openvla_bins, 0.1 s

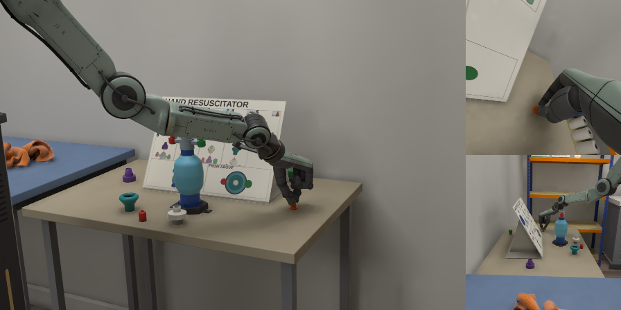R 168 119 1644, 12 94 31, 79 -28 55, 0, tips 20 48 148, 22 66 150, 8 52 84, -13 49 74. Base. Camera 1328, -4 -97 -25

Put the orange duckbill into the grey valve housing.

128 128 128 128 128 128 0 128 128 128 128 128 128 128 128 127 128 128 127 128 128 128
